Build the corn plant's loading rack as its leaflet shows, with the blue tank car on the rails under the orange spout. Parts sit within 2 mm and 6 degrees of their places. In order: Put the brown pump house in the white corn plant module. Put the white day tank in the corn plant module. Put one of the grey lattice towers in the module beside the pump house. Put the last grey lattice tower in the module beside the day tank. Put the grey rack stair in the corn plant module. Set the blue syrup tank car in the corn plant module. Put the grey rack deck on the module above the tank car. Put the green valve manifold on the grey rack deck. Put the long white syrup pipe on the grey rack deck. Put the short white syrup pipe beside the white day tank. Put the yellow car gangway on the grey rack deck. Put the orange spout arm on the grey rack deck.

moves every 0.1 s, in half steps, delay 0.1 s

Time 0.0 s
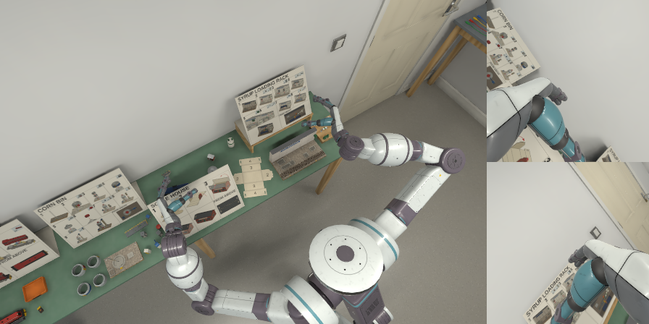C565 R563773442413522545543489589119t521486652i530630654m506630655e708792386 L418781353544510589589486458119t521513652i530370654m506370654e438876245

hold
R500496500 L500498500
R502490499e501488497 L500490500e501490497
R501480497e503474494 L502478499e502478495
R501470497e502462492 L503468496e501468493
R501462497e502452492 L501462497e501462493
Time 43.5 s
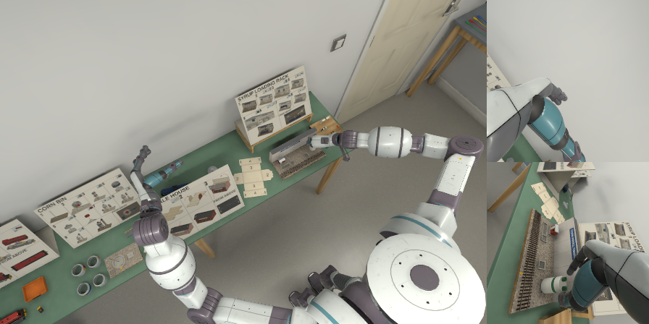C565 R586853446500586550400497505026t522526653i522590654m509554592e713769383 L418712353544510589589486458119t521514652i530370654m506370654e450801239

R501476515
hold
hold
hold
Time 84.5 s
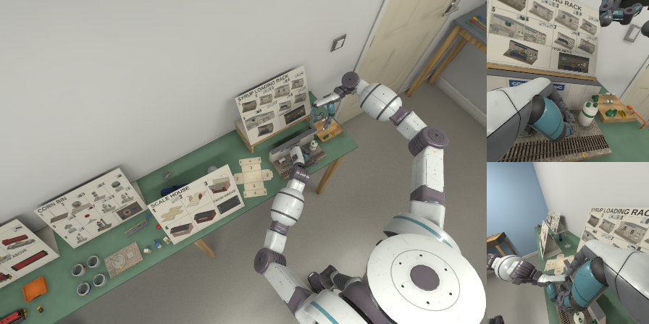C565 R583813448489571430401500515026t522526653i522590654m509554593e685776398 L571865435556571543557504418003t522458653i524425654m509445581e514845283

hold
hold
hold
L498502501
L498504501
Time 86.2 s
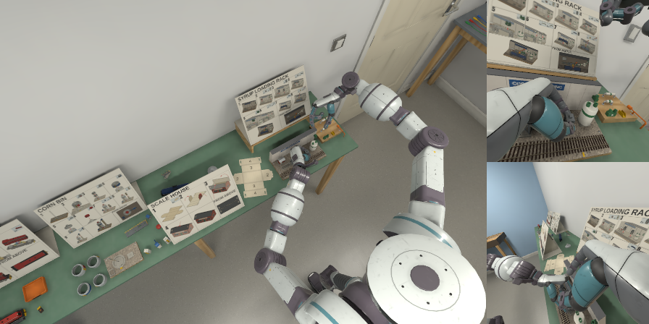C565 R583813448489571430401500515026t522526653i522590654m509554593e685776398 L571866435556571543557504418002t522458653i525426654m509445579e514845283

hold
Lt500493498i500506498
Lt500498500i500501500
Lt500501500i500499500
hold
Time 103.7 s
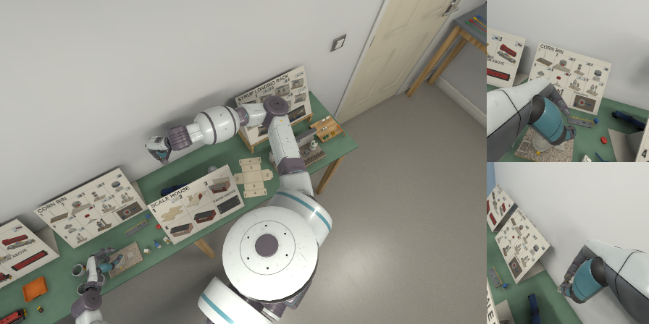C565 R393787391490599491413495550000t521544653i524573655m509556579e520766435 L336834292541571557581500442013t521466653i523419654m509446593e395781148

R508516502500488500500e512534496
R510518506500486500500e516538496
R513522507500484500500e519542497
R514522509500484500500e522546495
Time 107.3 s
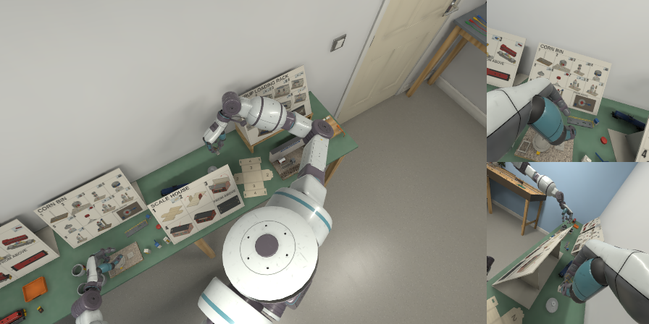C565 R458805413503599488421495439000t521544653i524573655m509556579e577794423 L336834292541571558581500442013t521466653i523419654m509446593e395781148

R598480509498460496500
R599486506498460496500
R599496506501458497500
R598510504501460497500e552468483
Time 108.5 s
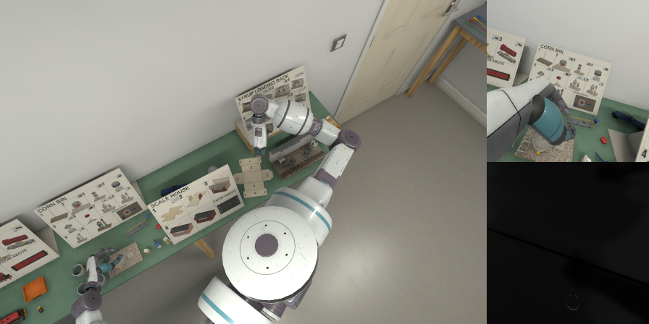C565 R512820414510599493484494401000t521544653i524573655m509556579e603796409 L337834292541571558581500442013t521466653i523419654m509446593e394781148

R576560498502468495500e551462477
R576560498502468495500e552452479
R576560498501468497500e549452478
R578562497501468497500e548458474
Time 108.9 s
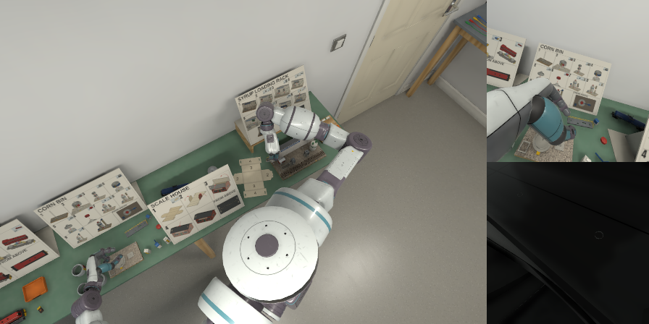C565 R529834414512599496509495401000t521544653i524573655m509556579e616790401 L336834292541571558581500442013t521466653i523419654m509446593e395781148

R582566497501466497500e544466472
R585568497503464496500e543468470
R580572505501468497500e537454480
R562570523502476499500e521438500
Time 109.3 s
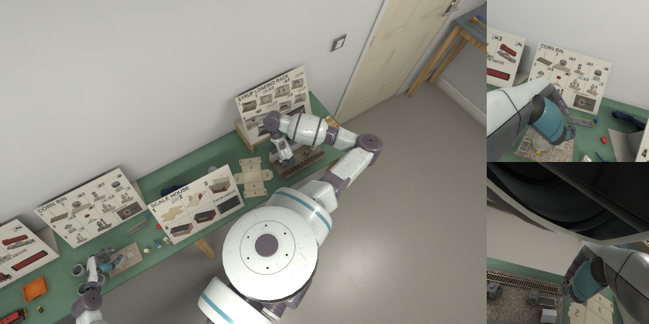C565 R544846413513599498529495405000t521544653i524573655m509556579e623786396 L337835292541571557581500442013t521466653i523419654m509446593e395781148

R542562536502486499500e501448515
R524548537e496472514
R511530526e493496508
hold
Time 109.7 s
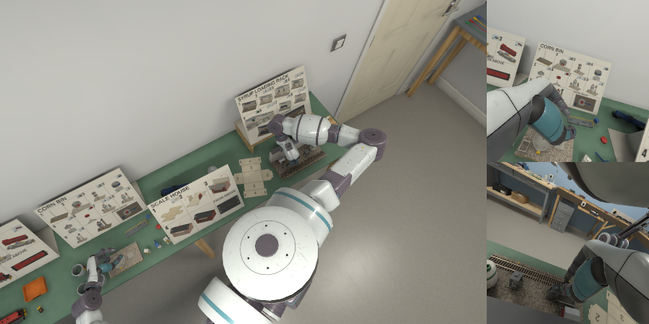C565 R551857420513599499537494407000t521544653i524573655m509556579e625777397 L337834292541571557581500442013t521466653i523419654m509446593e395781148

R500502500502500499500
hold
R500500500
hold
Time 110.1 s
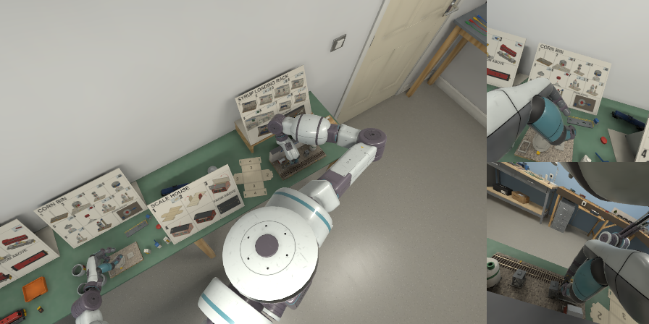C565 R552858420514599500537495407000t521544653i524573655m509556579e624777398 L337834292541571557581500442013t521466653i523419654m509446593e395781148

hold
hold
R490504499499496498500
R479510500496494497500
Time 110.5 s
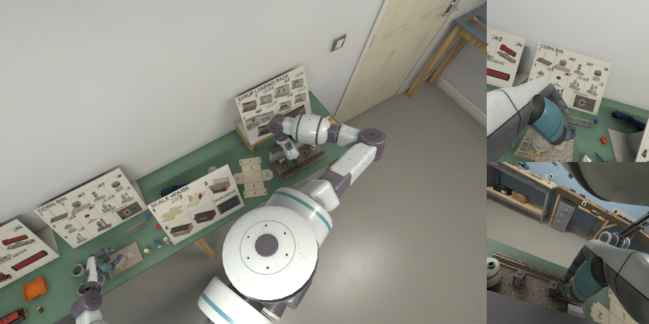C565 R551858420514599500538495408000t521544653i524573655m509556579e624776399 L337834292541571557581500442013t521466653i523419654m509446593e394781149

R479512502496494497500
R486512503497496499500
R496508500
hold
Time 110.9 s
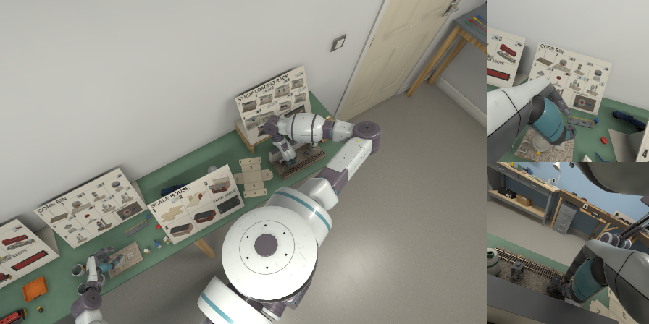C565 R548861421515599499541492409000t521544653i524573655m509556579e619772404 L336834292541571557581500442013t521466653i523419654m509446593e394781149

R502500499
hold
hold
hold
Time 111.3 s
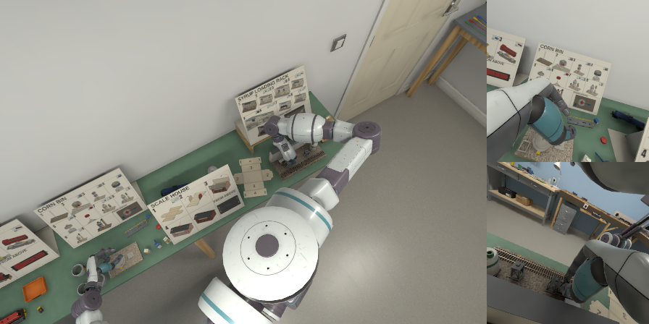C565 R548861421515599499541493409000t521544653i524573655m509556579e619773404 L337834292541571557581500442013t521466653i523419654m509446593e395781148

hold
hold
hold
R498502501498500501500
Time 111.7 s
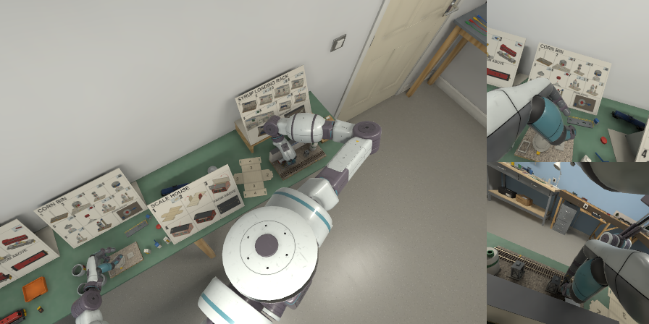C565 R548861421515599499541493409000t521544653i524573655m509556579e619773404 L337834292541571557581500442013t521466653i523419654m509446593e395781149

R498504501
R498504501
R500504500
R500506500
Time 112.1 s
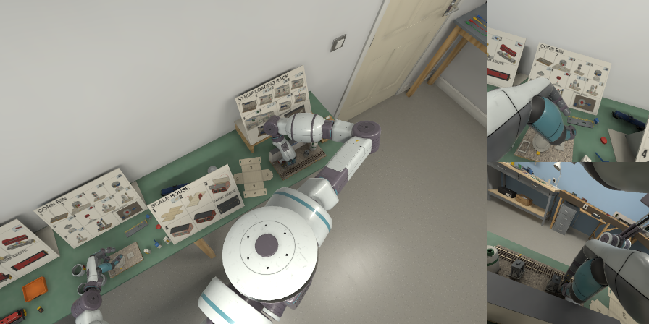C565 R548861421515599498541492409000t521544653i524573655m509556579e619772404 L336834292541571557581500442013t521466653i523419654m509446593e395781149

R502508499
R500510500
hold
R500502500
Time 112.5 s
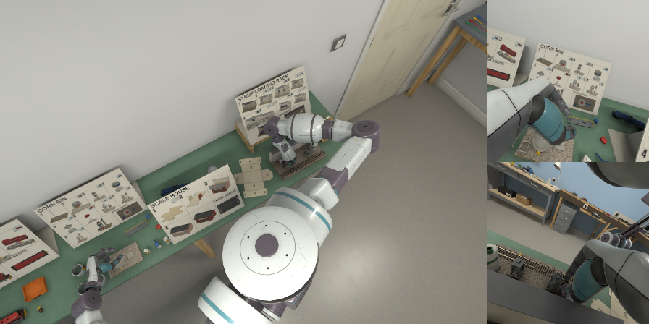C565 R548863421515599498541492409000t522544653i524573655m509556579e618772405 L337834292541571557581500442013t521466653i523419654m509446593e395781148

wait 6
Rt501506498i501493498
Rt500501500i500498500
Rt500499500i500501500
hold
Rt500499500i500501500
Ri500501500
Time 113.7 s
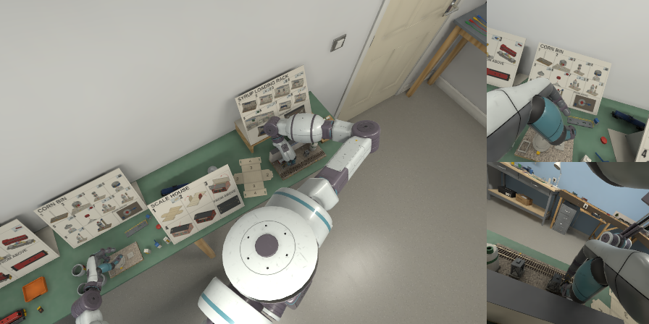C565 R548863421515599498541492409003t521542653i524575655m509556579e618772405 L337834292541571557581500442013t521466653i523419654m509446593e395781149

Rt500497500i499503500
Rt500496500i499504500
Ri500502500
Rt501496500
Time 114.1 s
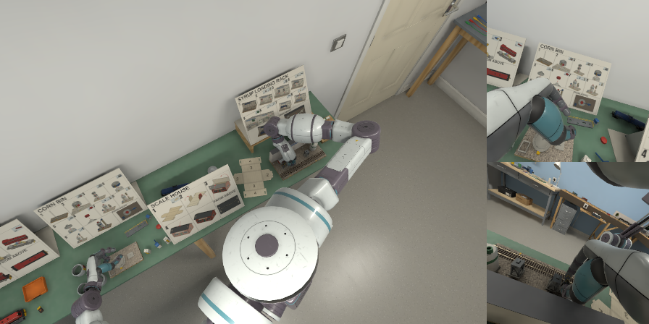C565 R548863420514599498541492409006t521541653i523578655m509556579e618772405 L337834292541571557581500442013t521466653i523419654m509446593e394781148

R497496504
R497484504
R496470505
R496462505
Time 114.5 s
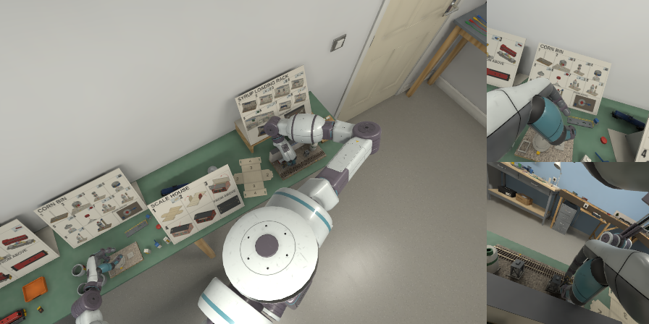C565 R548860421514599499541493409009t522538653i524578655m509556579e620773403 L337834292541571557581500442013t521466653i523419654m509446593e394781148

R492458502m500498503
R484450495m500499504
R477446492t499500500i499500500m500499510
R478454489m500501507
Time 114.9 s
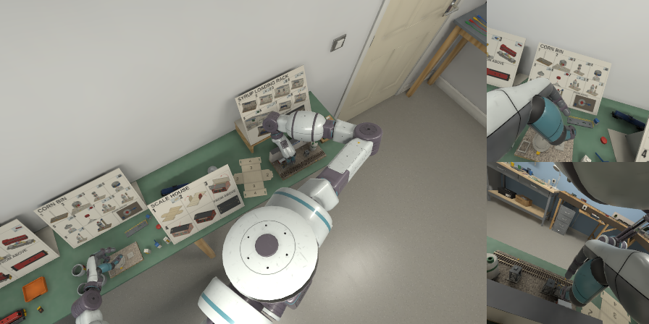C565 R545852420514599498541493409009t522537653i524578655m509555582e620774403 L337834292541571557581500442013t521466653i523419654m509446593e395781148

R482470492i500501500m500500504
R491486496m500500503
R497496499m500500503
hold
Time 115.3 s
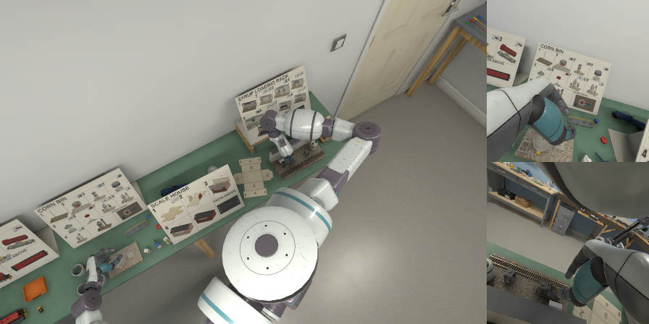C565 R542846419515599498541492409009t521537653i524579655m509555589e619773404 L336834292541571557581500442013t521466653i523419654m509446593e395781148

Rm500500503
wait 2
Rm500500501 Li500498501
Lt500507501i500490502m499499508
Lt500523503i500475503m498492531
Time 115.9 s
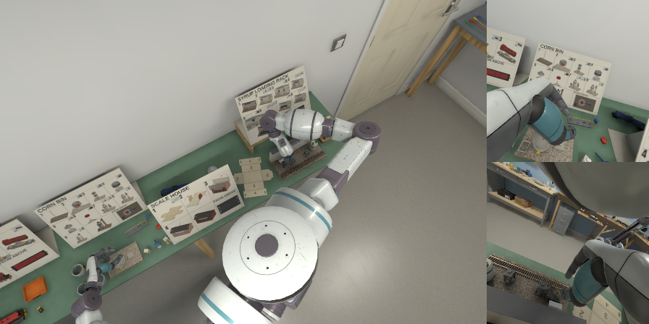C565 R542846419515599498541492409009t521537653i524579655m509554593e619773404 L336834292541571557581500442014t521466653i523418655m509446593e395781148

Lt500538501i504465501m497462555
Lt500539497i510464497m500434551
Lt500527495i507476496m499440529
Li506488497m504464507
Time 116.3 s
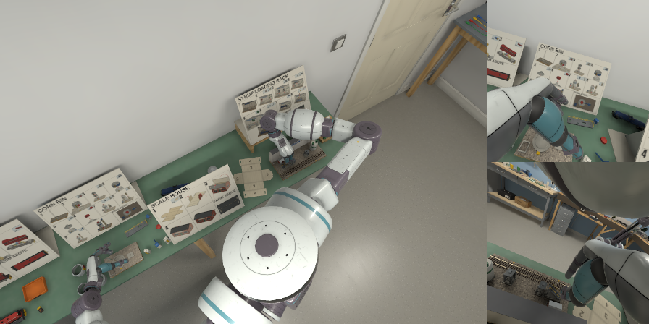C565 R542846419515599498541492409009t521537653i524579655m509554593e619773404 L337834292541571557581500442097t521505654i530379656m506398653e395781149

Lm502481500
hold
hold
hold
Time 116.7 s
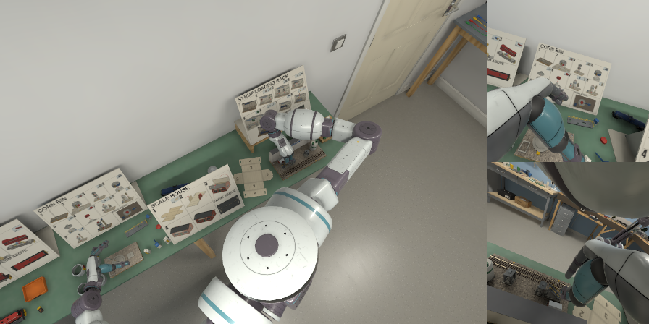C565 R542846419515599498541492409009t521537653i524579655m509554593e619773404 L336834292541571557581500442119t521514652i533370654m509370655e395781149

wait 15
R495492503501506497500 L497494499498506501500t500492502i500502501m500502500
R489482506502514495500 L496488497495514503500t500489502i500505501m500505500
R481470508503524494500 L494480497493524504500t500487502i500508501m500509500
R476464511504530491500 L493476495491532505500t500488500i501509500m500510500
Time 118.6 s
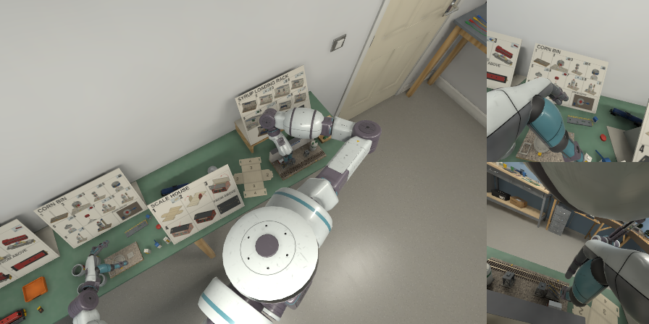C565 R541843420517598498532492406009t521537653i524579655m509554593e618772405 L336832291545573551576499435108t521503654i533376655m509374655e393782150

R473458512503534489500e484480517 L493470495492536506500t500490500i501510500m501511500
R472456515503536489500e484478517 L493468495490538507500t500491500i500510500m501511500
R474456514502536487500 L494468494491538509500t500491500i500510500m500511500
R474458514501536488500 L494468494491538509500t500490500i500511500m500511500
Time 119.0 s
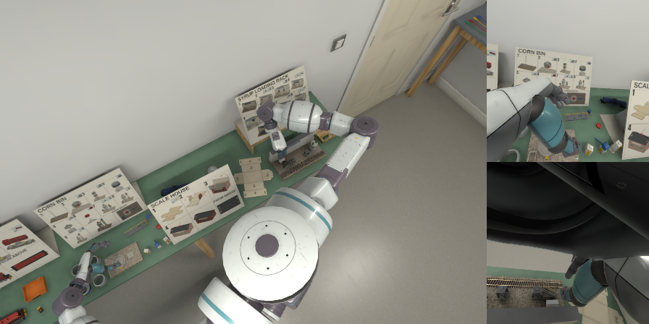C565 R535834422525597496508494400009t521537653i524579655m509554593e614768409 L335826289552578534557499418082t521491654i534389655m509388655e389787157

R472456515501536488500 L494466492491538509500t500490500i500511500m500511500
R472456515501538488500 L494466494490538510500t500491500i500511500m500511500
R472456515499538489500 L494470494492538511500t500491500i500511500m500511500
R473456517499536489500 L494470494492538511500t500498500i500505500m500506500
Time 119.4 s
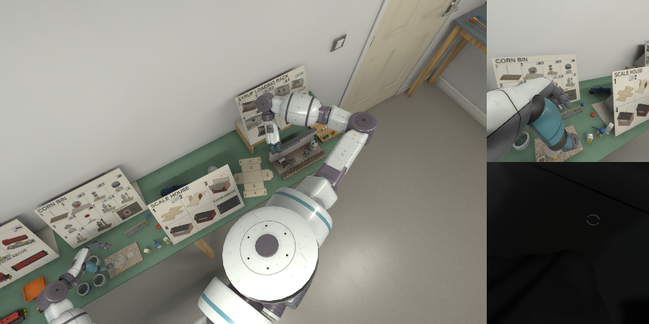C565 R530826425531595490484495401009t521537653i524579655m509554593e612766411 L334821287553583518536497407060t521481654i534401655m509400655e385790164

R475456516496536488500 L497468495494538510500t500499500
R475456516496536488500 L497466495495538512500t500502500i500502500m500501500
R474460514496538488500 L496468493495538512500t500497500i500504500m500504500
R474462514496538488500 L496468493496538514500t500499500i500502500m500501500
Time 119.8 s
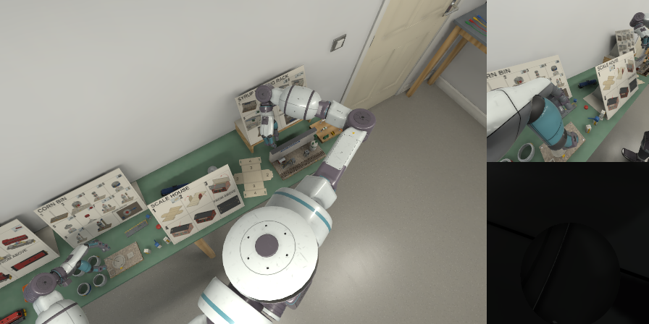C565 R525816428535591480459496409009t521537653i524579655m509554593e610763413 L334814285548588502511496401054t521480654i534406655m509405655e379790173

R475466516494536489500 L496468493496538514500t500493499i500503499m500503499
R475470516493536490500 L498468492498538513500t500498500i500501500m500502500
R475474518493536490500 L498470492498538513500t500497500i500502500
R475476518493536490500 L498470492499538512500t501494499i500504500m500503500e478484535
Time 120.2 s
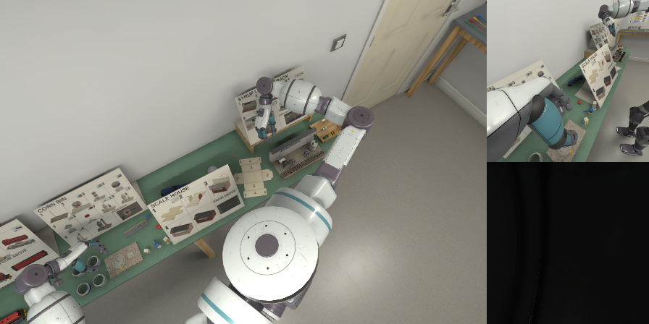C565 R519810430536587467437497423009t521537653i524579655m509554593e608761415 L333808282538592489485494401046t521475653i534409655m509409654e374789181

R475474516493536490500 L498468492499538512500t500499500i500501500m500500501e479482532
R476476515491538491500e504500498 L497468490501538511500t500501500i500499500m500499500e482484530
R476476515492538493500 L498470492502536512500m500499500e485486526
R476476515490538494500 L499472494501532511500e488476516
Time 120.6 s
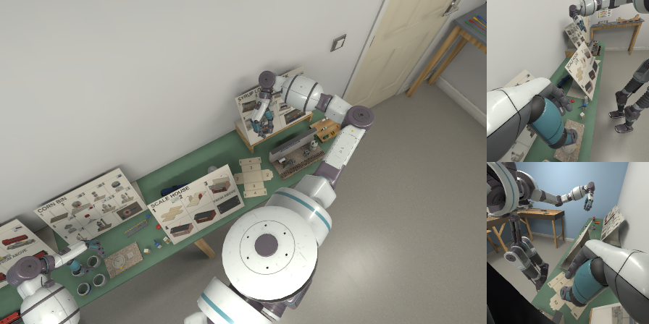C565 R514804433531583453419498442009t521537653i524579655m509554593e607760415 L332802280526595481460493409044t522474653i534410655m509409655e370786187

R477476517490536494500 L501482493502526508500e490474507
R477476517488536495500 L499484494500518504500e494476501
R478478514488536495500 L499494498501508502500e496486500
R478478514488536495500 L500500500e498496501
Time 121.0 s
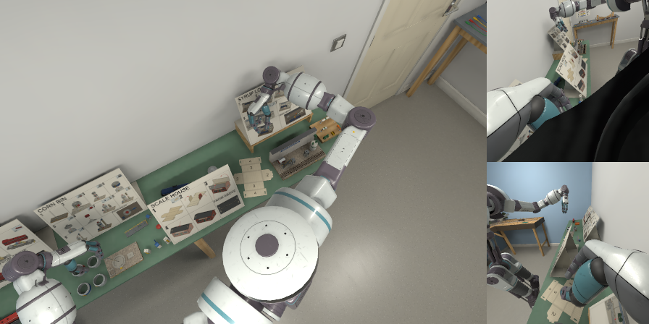C565 R508799436522577440406499465009t521537653i524579655m509554593e609761414 L331798279518596478446491417045t521475653i534409655m509409655e368781189

R480476513489536497500 L500500500500500500500
R482478512490532499500
R487486509493524499500
R490490507496516500500
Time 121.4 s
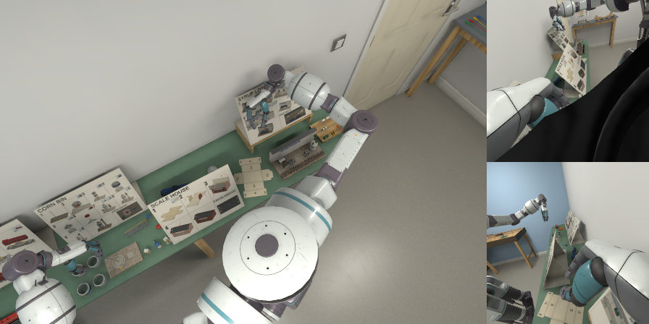C565 R503794438508572431401500489009t521537653i524579655m509554593e611765412 L331798279518596478445491417045t521475653i534409655m509409655e368781189

R495496503497510499500
R498500501
hold
hold
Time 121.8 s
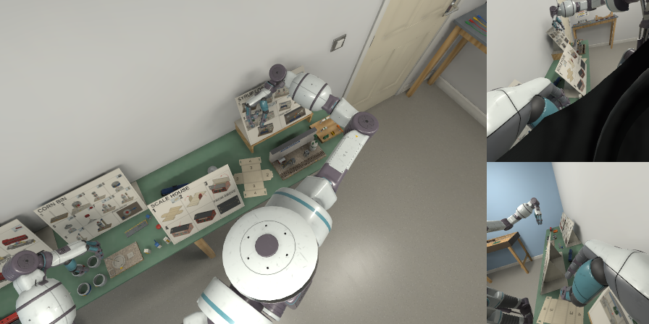C565 R503793439505571429400500493009t521537653i524579655m509554593e612766411 L331798279518596478445491417045t521475653i534409655m509409655e368781189

B499500497
B498500490
B495500479
B492500468
B489500456
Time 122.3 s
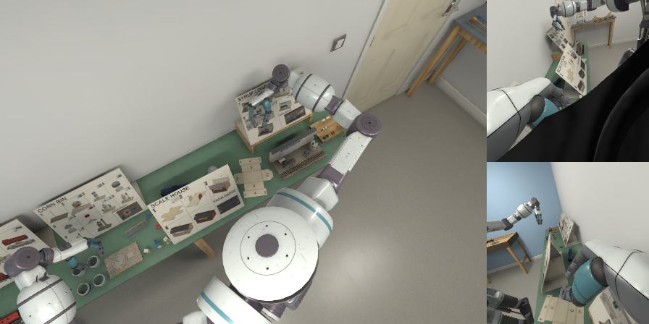C565 R507793438503571429400501496009t521537653i524579655m509554593e617766408 L332799283517596478443491418045t521475653i534409655m509409655e367781193

B487500446
B485500438
B483500431
B482500425
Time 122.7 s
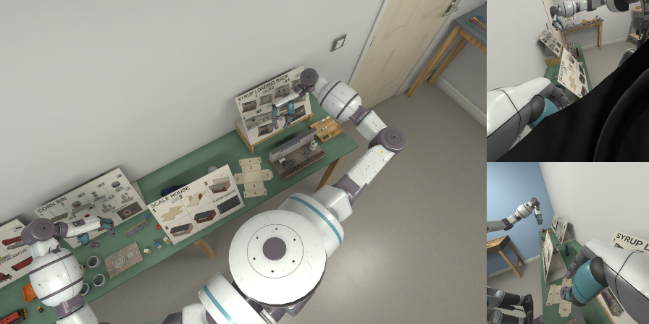C565 R541794433491571430401500513009t521537653i524579655m509554593e647766381 L341798310513596475430491429045t521475653i534409655m509409655e360781218

B481500419
B480500417
B480500415
B480501416
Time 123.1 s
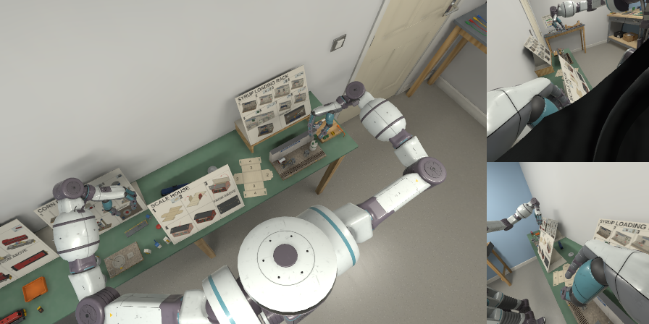C565 R578794420477571433405500533009t521537653i524579655m509554593e668766352 L358798339508596473417491444045t521475653i534409655m509409655e358781242

B480501418
B481500422
B482500427
B484500433
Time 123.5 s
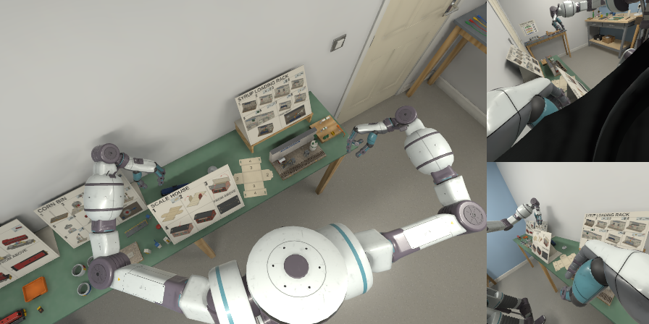C565 R617793395462571440416500554009t521537653i524579655m509554593e689766308 L384798367502596472407491465045t521475653i534409655m509409655e361781274

B486500442
B488500451
B491500461
B493500472
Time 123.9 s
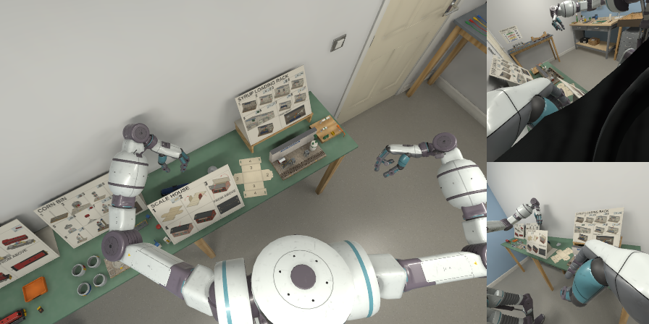C565 R643794369452571448427500568009t521537653i524579655m509554593e698766268 L409798385496596472402491483045t521475653i534409655m509409655e370781299

B496500484
hold
L498500501
hold
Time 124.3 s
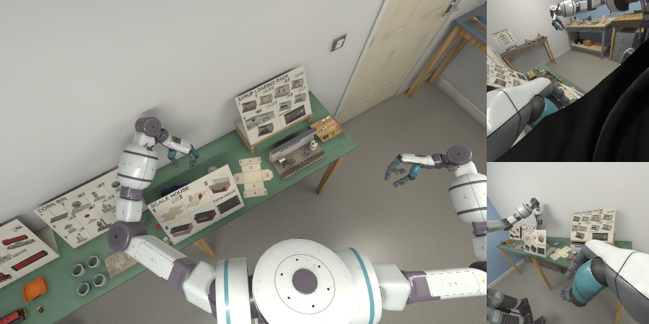C565 R648793363450571451430500571009t521537653i524579655m509554593e699766262 L415798388495596473401491487045t521475653i534409655m509409655e372781302

hold
hold
hold
L495482498503506501500e496482502
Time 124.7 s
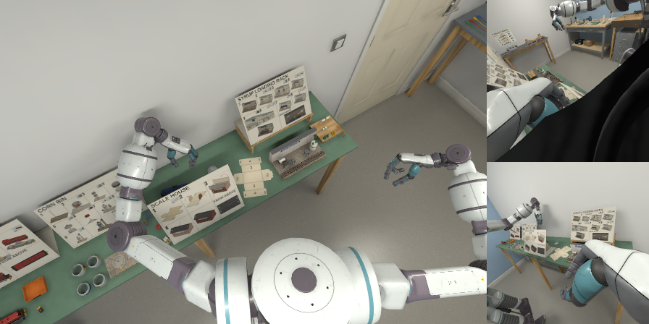C565 R648793364450571450430500571009t521537653i524579655m509554593e699766263 L415798389495596473401491487045t521475653i534409655m509409655e371781302

L487464500504514500500e494462506
L478440501507524501500e491440509
L475426500510530501500e493430513
L470412500512534501500e492418511
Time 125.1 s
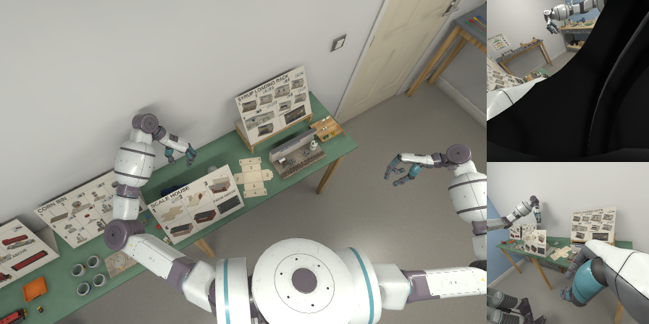C565 R648793363450571450430500571009t521537653i524579655m509554593e699766263 L412792389493597476400491496045t521475653i534409655m509409655e370774303

L468408499512536501500e496414509
L464428497512536501500e498428508
L466452496512536501500e495442496
L464508492512536501500e490462481
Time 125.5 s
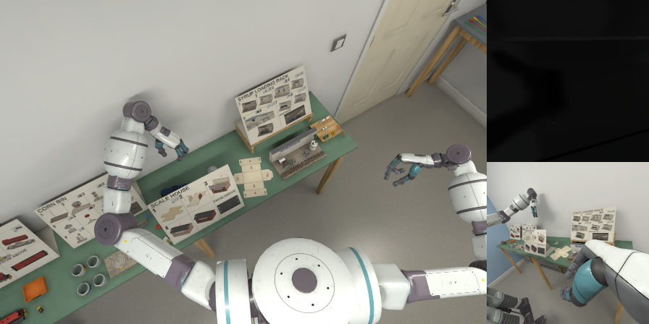C565 R648793363450571450430500571009t521537653i524579655m509554593e699766263 L406774389488598487402490520045t521475653i534409655m509409655e369758305

L465552489513536500500e485488472
L475580491512538498500e486512474
L486590496512538496500e491526484
L496588502512536496500e494528489
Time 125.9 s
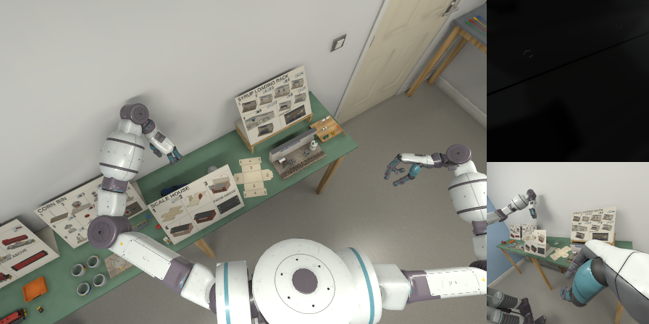C565 R648794363450571450430500571009t521537653i524579655m509554593e699766263 L399785387487599501412488547045t521475653i534409655m509409655e366756299

L501584506512536496500e497526490
L505588504511536494500
L502586504510538493500
L500586504510538493500
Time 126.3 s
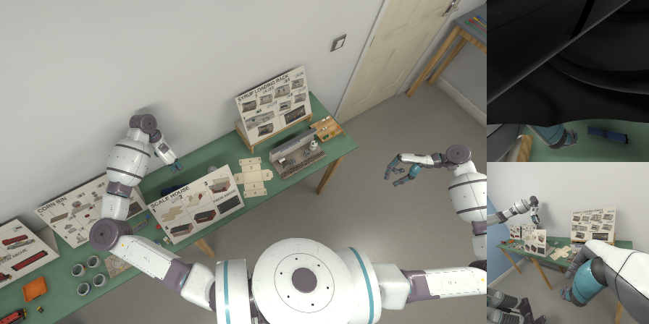C565 R648794363450571450430500571009t521537653i524579655m509554593e699766263 L399800389491599511425486564045t521475653i534409655m509409655e366761298

L500588504510536493500
L501588506510536493500e502524495
L500588504509536491500e504522498
L501586506509536491500e505524502
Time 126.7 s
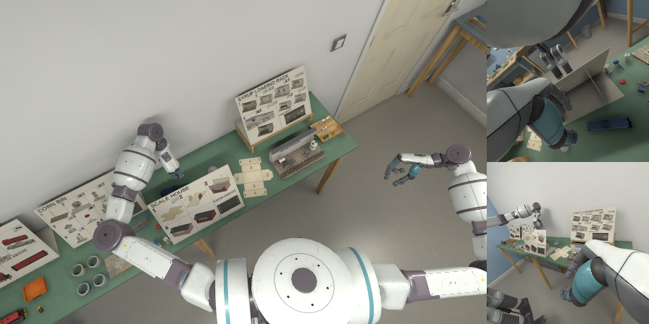C565 R648793363450571450430500571009t521537653i524579655m509554593e699766263 L400820390502598519446485583045t521475653i534409655m509409655e367768298

L501588506508536489500e506528503
L501590506508536489500
L497588504506536490500
L493584488505528493500
